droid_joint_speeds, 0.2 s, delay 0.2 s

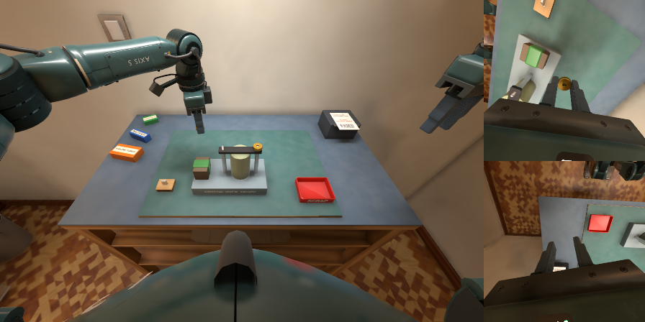R joints 115 73 -92 101 102 -109 15, 404 -398 280, 0 0 -100, -25 97 0, 35. L joints 99 20 -98 67 -81 88 148, 568 113 166, 0 0 -100, 98 21 0, 24. Torso joints 413. Base. Head -1 46. Camera 110 -2 492, 69 -2 -72, -2 -100 0

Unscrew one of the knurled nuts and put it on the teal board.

[-0.11, -0.26, -0.01, 0.14, 0.08, 0.18, 1.20, 0.68, -0.22, 0.33, -0.09, 0.03, -0.14, -0.22, -0.30, 1.00, 0.001, 0.000, 0.000, 0.00, 0.00, 0.00]
